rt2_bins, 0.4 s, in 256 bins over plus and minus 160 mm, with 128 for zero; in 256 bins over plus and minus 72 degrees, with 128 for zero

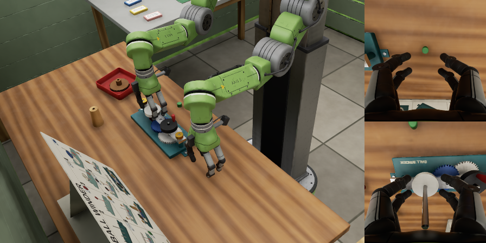R 482 -46 918, 0 0 -100, 0 100 0, 60, tips 19 -36 146, 18 40 146, -18 39 146, -18 -39 146. L 482 265 910, 0 0 -100, -1 100 0, 59, tips 19 38 147, 18 -38 147, -18 -38 147, -18 38 147. Base. Camera 903 921 1780, -36 -65 -67, -83 56 -10

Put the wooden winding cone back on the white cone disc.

0 128 128 128 128 128 128 139 128 128 128 128 125 128 128 125 128 128 130 129 128 128 128 128 128 128 0 128 152 127 128 102 127 128 103 127 128 153 127 128 128 128
